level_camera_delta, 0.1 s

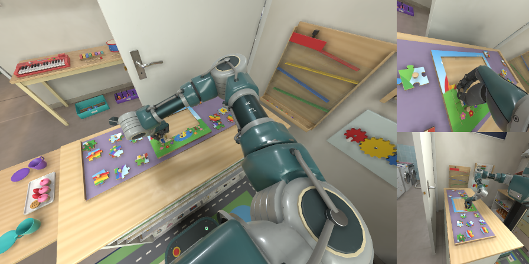R -187 504 372, -1 100 -1, 26 1 96, 3, tips 15 37 125, 24 55 126, 6 56 126, -9 40 61, -21 40 55. Base. Camera 540, 0 78 62, 100 0 0

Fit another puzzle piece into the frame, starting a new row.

R500500500500500500498r500500500l500500500 B500500500
